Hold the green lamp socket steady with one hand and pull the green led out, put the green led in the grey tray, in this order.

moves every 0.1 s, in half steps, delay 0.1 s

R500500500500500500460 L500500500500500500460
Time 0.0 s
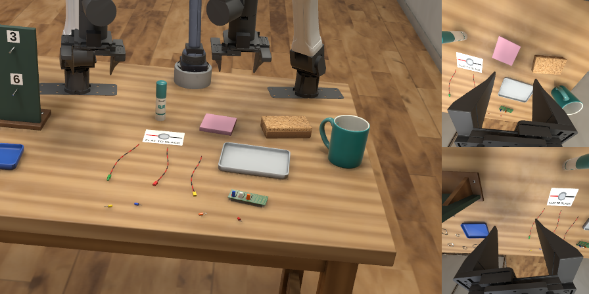C529 R444646586500600502599500512075 L521647606500600501599500512075

R502508489497500501460 L491506489499496504460
R507520476492502502460 L474514470497490512460
R510534456485504504474 L452522446494482523470
R515544438477506506500 L431528424492476533500
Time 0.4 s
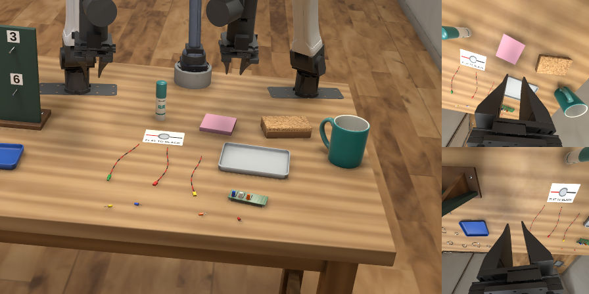C529 R445648583500600497599500511017 L518648602495600499599505516018

R522550425469506506500 L420530407492472540500
R526548419466508504500 L417528398491470545500
R528544420467510502500 L420518393490470547500
R527540421467510502500 L424508391489472548500
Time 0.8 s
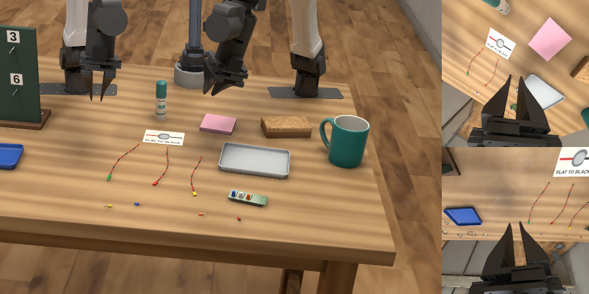C529 R449656568497597476600504506017 L503654585470595490589532533017

R526536426468510500500 L432500389491476549500
R528532427467510499500 L441496388492480550500
R527532429468512498500 L447492389492482550500
R527536431468512498500 L452494393491484552500
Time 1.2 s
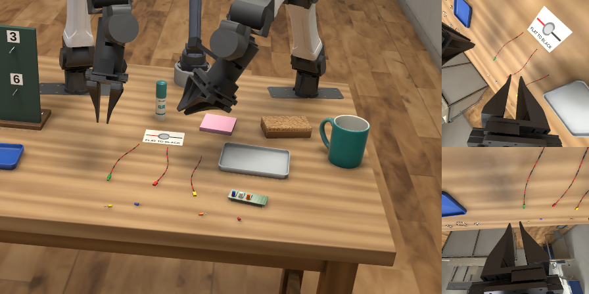C529 R455661553496589455600504498017 L491654564443579478568560542017

R522550442473510497500 L454508404493488546500
R515566464482506498500 L457532418496492538500
R506566485493504500500 L463546444498496525500
R499552497 L469548472
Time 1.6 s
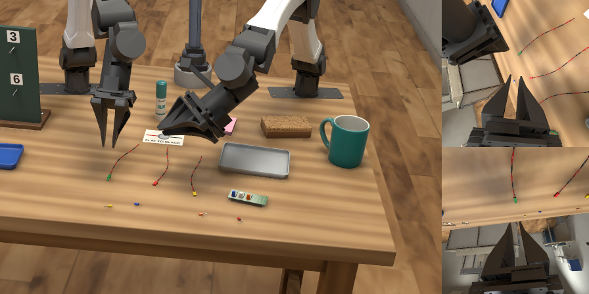C529 R459670543496580441600500493017 L482656547425559469544579543017

R497532501 L483532486
L489516495500500500500
hold
hold
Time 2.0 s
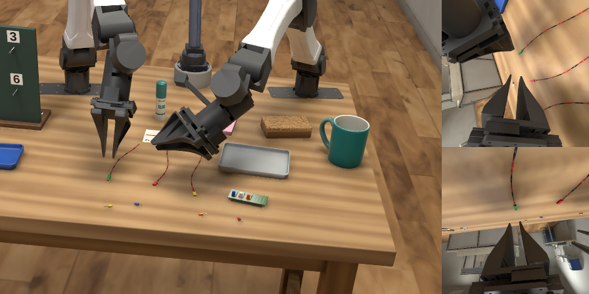C529 R459674543496580440600500492017 L479661545424557468542580543017

R499514502
R503522499500504500500
R505530496498506496500
R505538496498506496500
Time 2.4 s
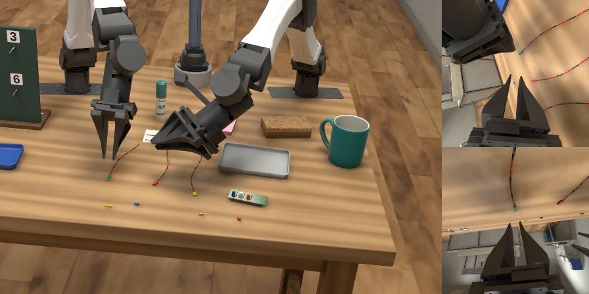C529 R459675543495580440600499491017 L479661545424557468542580543017

R504540498498506496500
R502536501
R499532502
R498530503
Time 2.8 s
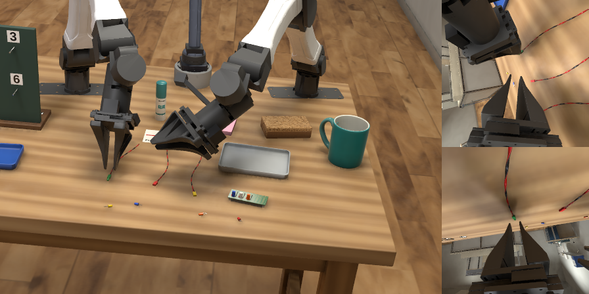C529 R460681542496579439599496488017 L479661545424557468542580543017

R498530503
R498528503
R499526502
hold
